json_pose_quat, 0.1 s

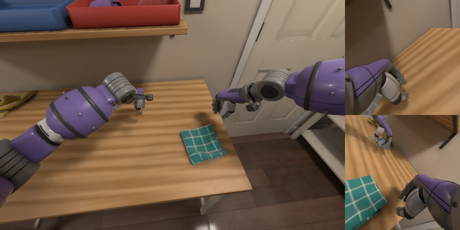R 526 -242 891, 1 1 -100, 82 57 1, 22, tips 15 28 124, 21 65 125, 4 66 125, -12 66 121. L 596 84 877, 1 0 -100, -100 9 -1, 22, tips 15 -28 124, 21 -65 125, 4 -65 126, -12 -66 121. Base. Head -6 49. Camera 161 -9 1320, 66 -7 -75, -10 -99 0
{"right": {"position": [0.526, -0.242, 0.891], "rotation": [0.002, 0.464, 0.886, 0.006], "gripper": 0.022, "thumb": [0.015, 0.028, 0.124], "index": [0.021, 0.065, 0.125], "middle": [0.004, 0.066, 0.125], "ring": [-0.012, 0.066, 0.121]}, "left": {"position": [0.596, 0.084, 0.877], "rotation": [0.005, -0.675, 0.738, -0.003], "gripper": 0.022, "thumb": [0.015, -0.028, 0.124], "index": [0.021, -0.065, 0.125], "middle": [0.004, -0.065, 0.126], "ring": [-0.012, -0.066, 0.121]}, "base": [0.000, 0.000, 0.000], "head": [-0.101, 0.850]}

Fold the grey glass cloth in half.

{"right": {"position": [0.526, -0.241, 0.891], "index": [0.021, 0.065, 0.126]}, "left": {"ring": [-0.012, -0.066, 0.122]}, "base": [0.000, 0.032, 0.001], "head": [-0.100, 0.848]}
